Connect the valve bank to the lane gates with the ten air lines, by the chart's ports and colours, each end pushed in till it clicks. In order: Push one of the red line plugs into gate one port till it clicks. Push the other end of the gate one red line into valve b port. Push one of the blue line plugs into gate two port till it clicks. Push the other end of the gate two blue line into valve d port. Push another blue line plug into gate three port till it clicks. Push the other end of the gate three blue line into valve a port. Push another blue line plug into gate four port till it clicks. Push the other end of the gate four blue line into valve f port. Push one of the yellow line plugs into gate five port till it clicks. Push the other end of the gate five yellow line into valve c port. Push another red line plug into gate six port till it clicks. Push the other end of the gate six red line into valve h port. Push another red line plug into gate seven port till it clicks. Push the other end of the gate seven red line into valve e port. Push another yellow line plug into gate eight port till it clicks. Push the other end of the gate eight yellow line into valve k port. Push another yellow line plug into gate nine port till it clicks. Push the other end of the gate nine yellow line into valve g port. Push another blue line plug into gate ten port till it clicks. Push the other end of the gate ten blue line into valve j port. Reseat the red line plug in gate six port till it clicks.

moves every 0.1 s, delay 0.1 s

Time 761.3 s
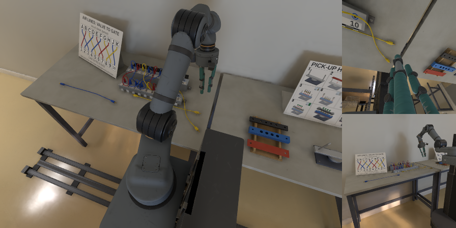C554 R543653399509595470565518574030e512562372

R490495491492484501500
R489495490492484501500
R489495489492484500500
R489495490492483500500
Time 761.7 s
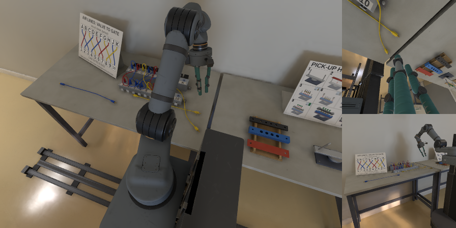C554 R538651394517591462544528585030e506561372

R489495490491483501500
R489495489491484501500
R490496489492484500500
R489496490492484500500
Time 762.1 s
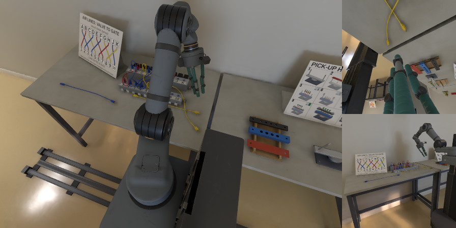C555 R533649390526586456521539590030e499559372

R489496490491484500500
R489497490491484501500
R490498490492484501500
R491498489492484501500
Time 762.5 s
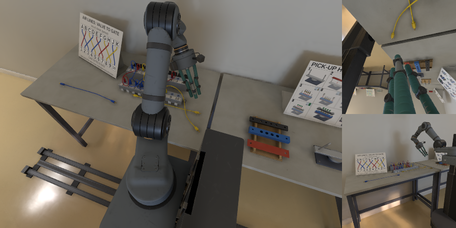C555 R529648385537581454498550586030e492557371

R490498489492484501500
R490499491492483500500
R491499491492484500500
R492500491491484500500
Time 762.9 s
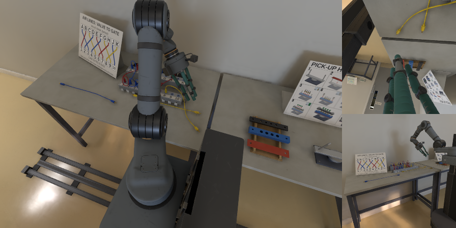C555 R525647381548575455477560577030e485554369

R492501491491484501500
R493502492492484501500
R494503493492484501500
R495504493492484501500
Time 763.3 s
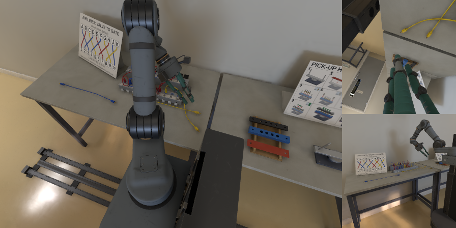C554 R521648377558570460459569560030e479554368

R495506494492484501500
R496506495492483500500
R497507495492484500500
R498509495492484501500
